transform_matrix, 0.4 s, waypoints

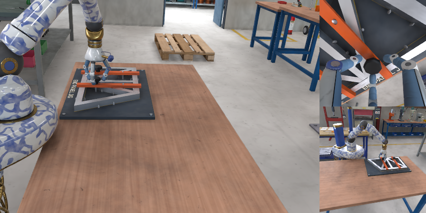R 537 98 77, 1 1 -100, -88 48 0, 57, tips 0 -36 147, 31 18 147, -32 19 147. Base. Camera -467 -913 604, 76 50 -42, 57 -82 6
matrix: -0.483 -0.875 0.006 0.537 -0.875 0.483 0.007 0.098 -0.009 -0.002 -1.000 0.077; gripper: 0.057; thumb: 0.000 -0.036 0.147; index: 0.031 0.018 0.147; middle: -0.032 0.019 0.147
base: 0.000 0.000 0.000

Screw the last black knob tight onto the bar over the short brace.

matrix: -0.505 -0.863 0.006 0.537 -0.863 0.505 0.007 0.098 -0.009 -0.002 -1.000 0.077; gripper: 0.040; thumb: 0.000 -0.028 0.147; index: 0.023 0.014 0.147; middle: -0.024 0.014 0.147
